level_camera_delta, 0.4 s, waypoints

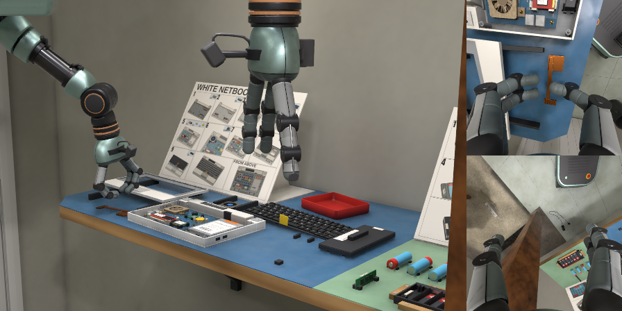R 46 163 793, 0 100 0, -21 0 98, 126, tips 0 -75 146, 12 74 147, -12 74 147. L -265 426 1579, 17 98 9, -66 18 -73, 13, tips 0 16 130, 12 -15 130, -12 -15 131. Base. Camera 467, 0 20 98, 100 0 0

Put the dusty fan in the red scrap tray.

R501500500 L550470492496502508499i500500500m500500500 B500500500
